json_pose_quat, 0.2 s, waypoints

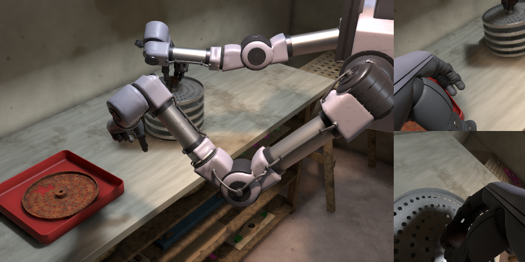R 661 -179 197, 1 0 -100, -21 -98 0, 35, tips 15 21 124, 23 72 125, 5 71 125, -12 43 56, -28 40 51. L 583 243 210, -15 -25 -96, -81 58 -2, 49, tips 15 -15 124, 23 -79 125, 5 -78 125, -11 -40 66, -27 -37 59. Base. Camera 79 1136 866, 30 -80 -52, -94 -35 -1
{"right": {"position": [0.661, -0.179, 0.197], "rotation": [0.001, -0.994, 0.106, -0.004], "gripper": 0.035, "thumb": [0.015, 0.021, 0.124], "index": [0.023, 0.072, 0.125], "middle": [0.005, 0.071, 0.125], "ring": [-0.012, 0.043, 0.056], "little": [-0.028, 0.040, 0.051]}, "left": {"position": [0.583, 0.243, 0.210], "rotation": [0.127, 0.449, -0.881, 0.078], "gripper": 0.049, "thumb": [0.015, -0.015, 0.124], "index": [0.023, -0.079, 0.125], "middle": [0.005, -0.078, 0.125], "ring": [-0.011, -0.040, 0.066], "little": [-0.027, -0.037, 0.059]}, "base": [0.000, 0.000, 0.000]}

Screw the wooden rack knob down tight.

{"right": {"position": [0.662, -0.179, 0.198], "rotation": [0.001, -0.999, 0.037, 0.001], "gripper": 0.036, "thumb": [0.014, 0.021, 0.124], "middle": [0.005, 0.072, 0.125]}, "left": {"position": [0.583, 0.242, 0.211], "index": [0.023, -0.079, 0.126], "little": [-0.027, -0.038, 0.059]}}
